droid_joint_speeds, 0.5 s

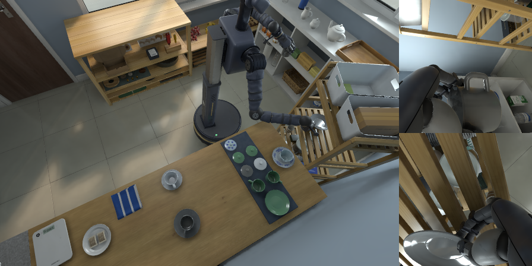R joints -4 34 36 87 -124 73 -42, 487 -577 1, 96 15 -25, -24 -4 -97, 0, tips 14 43 123, 23 57 124, 6 59 124, -10 43 56, -22 42 51. L joints 73 38 -79 127 37 -63 7, 499 14 183, 62 7 -78, -23 97 -9, 67, tips 16 -9 125, 20 -92 128, 4 -91 125, -12 -89 121, -27 -90 109. Torso joints 718. Base. Camera -518 -993 1201, 14 43 -89, 96 -28 1

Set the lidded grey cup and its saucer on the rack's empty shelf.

[0.62, 0.02, -0.44, -0.48, -0.21, -0.12, 0.06, 1.00, 0.000, 0.000, 0.000, 0.000, 0.000, 0.000, 0.000, 0.000, 0.000, 0.000, 0.000, 0.000, 0.000, 0.000, 0.000, 0.00, 0.00, 0.00, 0.00, 0.00, 0.00, 0.00, 0.47, 0.000, 0.000, 0.000, 0.000, 0.000, 0.000, 0.000, 0.000, 0.000, 0.000, 0.000, 0.000, 0.000, 0.000, 0.000, 0.000, 0.000, 0.000, 0.000]
